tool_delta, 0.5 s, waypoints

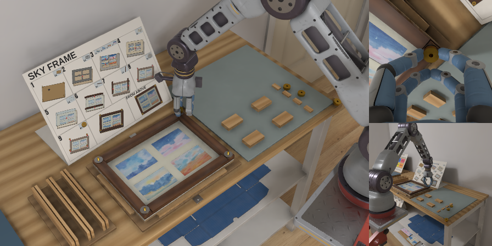R 3 1057 1092, 0 100 0, 13 0 99, 18, tips 18 -16 147, 18 18 147, -18 6 143, -18 -6 143. Base. Camera 1919, 0 72 70, 100 0 0

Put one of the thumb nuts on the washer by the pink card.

R512485501501500635485t500516494i503477491m500490495r500510496 B500500500
